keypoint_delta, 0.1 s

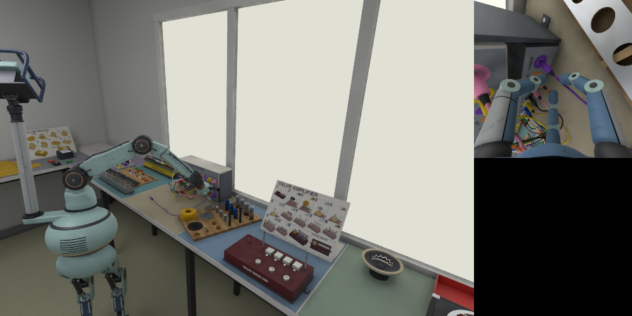R -176 786 1587, 26 74 62, -61 62 -49, 25, tips 0 -20 146, 18 11 147, -18 11 147. Base. Camera 857, 1 31 95, 100 -2 0

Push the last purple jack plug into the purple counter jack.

R472472470490505499500500498t500500500i499499500m501499500 B500500500
